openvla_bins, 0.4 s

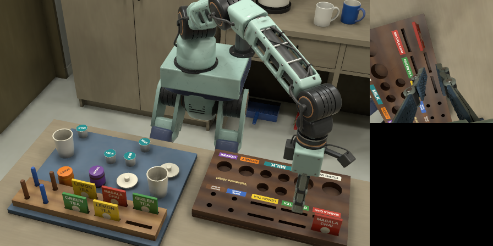R 270 182 1125, 0 80 60, -29 58 -76, 24. Base. Camera 965, 0 -79 -61

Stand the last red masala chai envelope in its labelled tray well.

53 116 135 128 128 128 44 128 128 128
